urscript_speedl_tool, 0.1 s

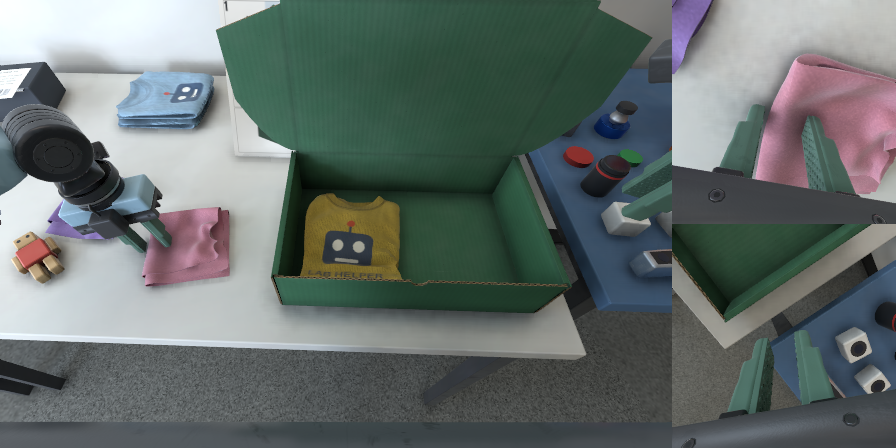R 322 268 226, -1 98 20, 35 -19 92, 19. L -303 460 294, 12 99 0, 97 -11 20, 32. Base. Head 0 54. Camera 1258, 0 81 58, 100 0 0

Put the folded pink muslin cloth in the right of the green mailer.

speedl(in_tool([0.000, 0.000, 0.000, 0.00, 0.00, 0.00]), a=5) # right
rq_move(211) # right
speedl(in_tool([0.001, -0.001, 0.010, 0.00, 0.00, 0.00]), a=5) # left
rq_move(180) # left
set_base([0.000, 0.000, 0.00])
set_head([0.00, 0.00])
